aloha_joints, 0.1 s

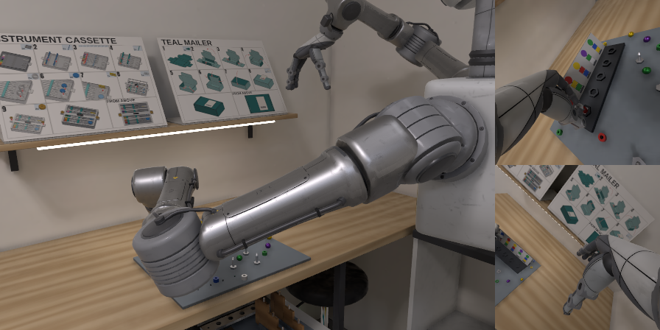R joints 102 65 -57 106 -95 96 -117, 545 -139 452, 0 0 -100, 100 0 0, 104, tips 9 -10 133, 25 112 135, 7 113 135, -11 113 131. L joints 41 55 -42 100 73 -57 -9, 679 255 50, 1 -2 -100, -63 77 -2, 0, tips 18 -40 123, 18 -65 124, 7 -47 73, -11 -45 65. Torso joints 747. Base. Camera -142 835 497, 67 -70 -23, -73 -69 -2
[0.723, 0.955, -0.728, 1.744, 1.276, -1.002, -0.153, 0.00, 0.018, -0.040, 0.123, 0.018, -0.065, 0.124, 0.007, -0.047, 0.073, -0.011, -0.045, 0.065, 1.782, 1.136, -0.986, 1.851, -1.657, 1.683, -2.037, 1.00, 0.009, -0.010, 0.133, 0.025, 0.112, 0.135, 0.007, 0.113, 0.135, -0.011, 0.113, 0.131, 0.747, 0.000, 0.000, 0.000]

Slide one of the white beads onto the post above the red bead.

[0.716, 0.947, -0.733, 1.735, 1.268, -0.992, -0.159, 0.00, 0.018, -0.043, 0.121, 0.019, -0.062, 0.123, 0.007, -0.047, 0.072, -0.011, -0.044, 0.064, 1.782, 1.136, -0.986, 1.851, -1.657, 1.682, -2.037, 1.00, 0.009, -0.010, 0.133, 0.025, 0.112, 0.135, 0.007, 0.113, 0.135, -0.011, 0.113, 0.131, 0.747, 0.000, 0.000, 0.000]
